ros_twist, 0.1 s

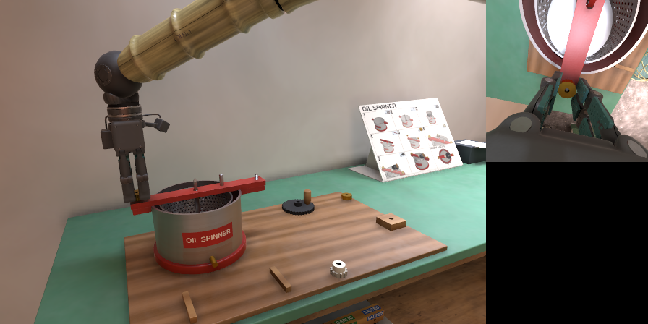R 939 -3 185, 0 0 -100, -96 27 0, 29. Camera 300 163 410, 79 -54 -28, -58 -82 -5

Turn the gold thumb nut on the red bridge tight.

twist: {linear: {x: 0.000, y: 0.001, z: 0.000}, angular: {x: -0.04, y: 0.03, z: -1.16}}
gripper: {position: 0.021}
